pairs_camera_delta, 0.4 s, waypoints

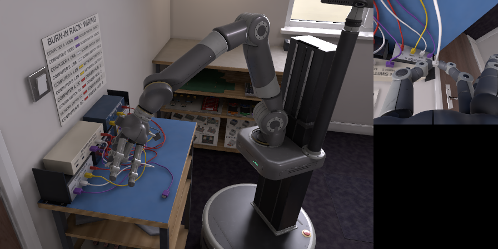R -240 121 978, -54 83 16, 38 41 -83, 8, tips 0 -18 176, 30 124 158, 0 14 177, -30 121 160. Base. Camera 756, 3 -85 -52

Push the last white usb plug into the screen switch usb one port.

position x=-50 y=-16 z=+42 rotation rx=+0.0 ry=+19.3 rz=+15.2 grip=-8 thumb thumb_x=+0 thumb_y=+37 thumb_z=-22 index index_x=+0 index_y=+3 index_z=-4 middle middle_x=+0 middle_y=-50 middle_z=-35 ring ring_x=+0 ring_y=+5 ring_z=-5
